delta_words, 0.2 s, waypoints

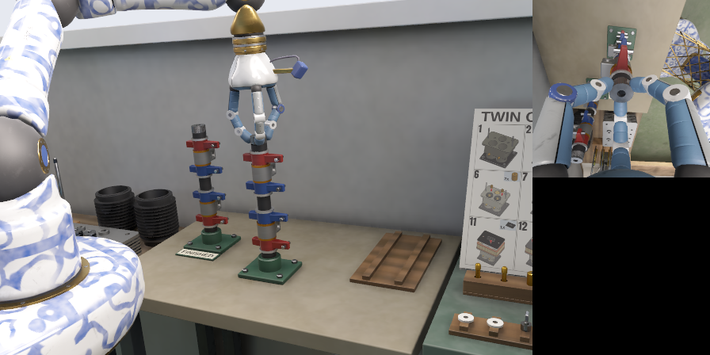R -33 210 992, 0 100 -1, -79 0 -62, 23, tips 0 -19 145, 16 10 146, -17 9 146. Base. Camera 1268, -2 28 96, 100 9 0

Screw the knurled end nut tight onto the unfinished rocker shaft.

R right 1 up 2 near 2 cw 26 close 15t500524486i470482478m533484477 B500500500
